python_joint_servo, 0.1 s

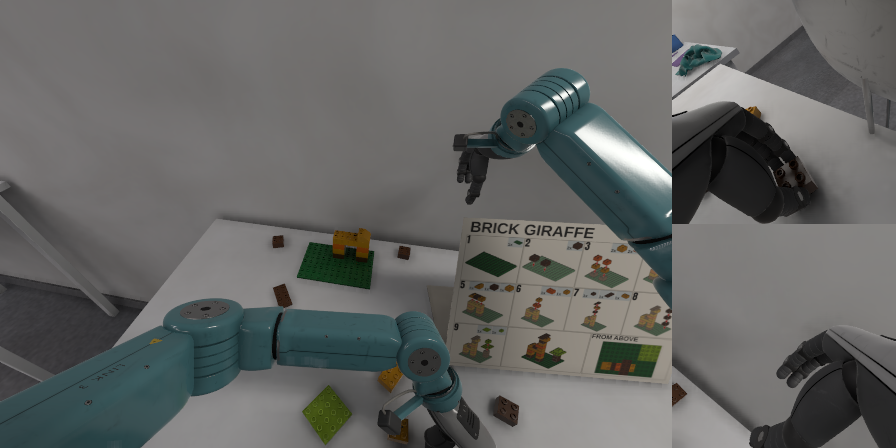R joints 76 36 -48 92 41 -93 43, 616 -248 266, 2 -3 -100, 99 -13 3, 56, tips 15 11 124, 21 82 126, 4 82 125. L joints 60 -7 -92 84 82 -62 -29, 213 -166 23, -21 11 -97, 46 89 0, 25, tips 15 -26 124, 21 -66 125, 4 -66 125. Torso joints 311. Base. Head 2 42. Camera 150 3 574, 74 3 -67, 4 -100 0
right.servo_j([1.320, 0.624, -0.838, 1.603, 0.713, -1.623, 0.755])
right.gripper.move(0.056)
right.move_thumb(0.015, 0.011, 0.124)
right.move_index(0.021, 0.082, 0.126)
right.move_middle(0.004, 0.082, 0.125)
left.servo_j([1.045, -0.118, -1.597, 1.465, 1.440, -1.086, -0.508])
left.gripper.move(0.025)
left.move_thumb(0.015, -0.026, 0.124)
left.move_index(0.021, -0.066, 0.125)
left.move_middle(0.004, -0.066, 0.125)
torso.move(0.311)
base.move(0.000, 0.000, 0.000)
head.move(0.036, 0.731)

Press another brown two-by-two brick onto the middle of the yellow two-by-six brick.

left.servo_j([1.070, -0.115, -1.578, 1.505, 1.445, -1.109, -0.470])
left.gripper.move(0.010)
left.move_thumb(0.018, -0.057, 0.112)
left.move_index(0.020, -0.044, 0.117)
left.move_middle(0.004, -0.053, 0.120)
head.move(0.037, 0.731)
